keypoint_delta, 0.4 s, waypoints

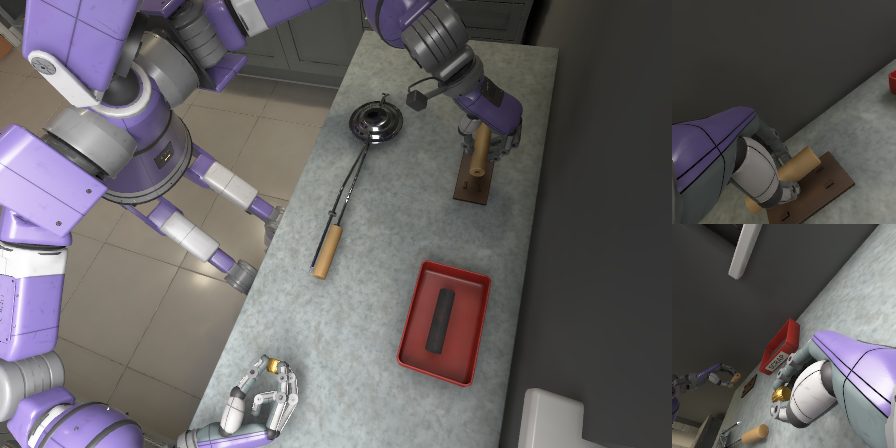R -184 568 53, 33 0 95, 93 18 -32, 13, tips 14 32 124, 23 59 126, 6 62 125, -10 43 56. L 168 554 396, 0 100 0, -92 0 40, 19, tips 15 -27 124, 21 -61 125, 4 -60 125, -13 -59 122. Base. Camera 633, -14 89 44, 99 16 0

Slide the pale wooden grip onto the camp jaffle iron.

R500500500513502496488498504t502516495i498490497m500491496r500500500 L379476399514501494487501505t500485496i500509497m500502499r500502499 B500500500
